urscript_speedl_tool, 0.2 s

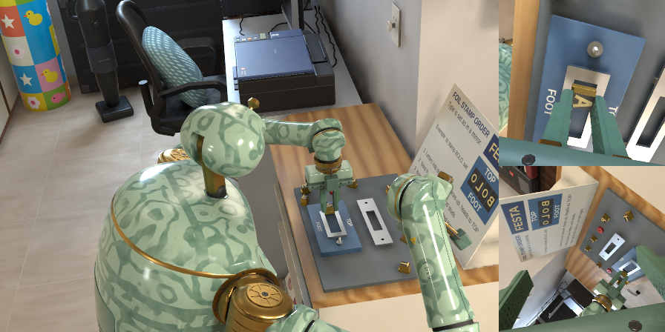R 263 774 987, 30 66 69, -56 71 -44, 110. L 106 1028 1369, -1 100 -1, 99 1 12, 20. Camera 1096, -5 54 84, 100 10 0

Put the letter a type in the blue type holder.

speedl(in_tool([0.000, 0.000, 0.000, 0.00, 0.00, 0.00]), a=5) # right
rq_move(0) # right
speedl(in_tool([-0.005, 0.006, 0.030, -0.04, 0.09, 0.03]), a=5) # left
rq_move(255) # left
